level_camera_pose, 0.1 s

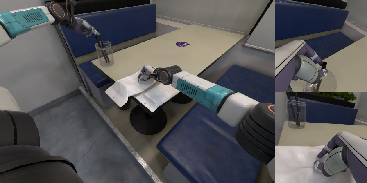R 11 403 516, -55 82 18, -7 -26 96, 0, tips 16 37 122, 16 59 122, 6 36 87, -9 31 78, -18 32 70. L -234 222 716, 77 61 19, 33 -13 -94, 0, tips 15 -39 123, 16 -63 122, 7 -33 74, -8 -29 68, -18 -31 60. Camera 656, 0 70 71, 100 0 0
R503601379445582518493474596000t500500500i500500500m500500500r500500500l500500500 L441555429577561519533487406000t500500500i500500500m500500500r500500500l500500500

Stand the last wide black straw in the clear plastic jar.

R501602378445582518493475596006t498490503i500500501m500501500r500499500l501500501 L441556429t500500499i500499500r500500498l500500499
